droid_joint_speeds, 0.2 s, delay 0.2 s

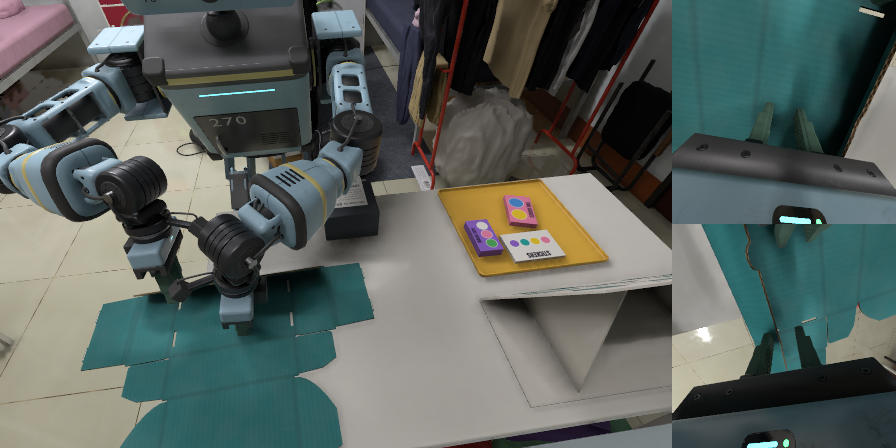R joints 120 30 -84 97 75 -89 -26, 579 -124 66, 25 0 -97, 97 3 25, 31. L joints 117 2 -85 52 88 -84 -41, 632 -11 16, 1 -14 -99, -100 -1 0, 29. Torso joints 319. Base. Camera 960 132 586, -69 7 -72, 13 99 -3

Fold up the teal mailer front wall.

[-0.11, -0.08, -0.04, -0.21, -0.09, 0.13, -0.11, 0.73, -0.01, -0.03, 0.00, -0.07, 0.01, 0.00, -0.04, 0.73, -0.001, -0.002, -0.001, 0.00]
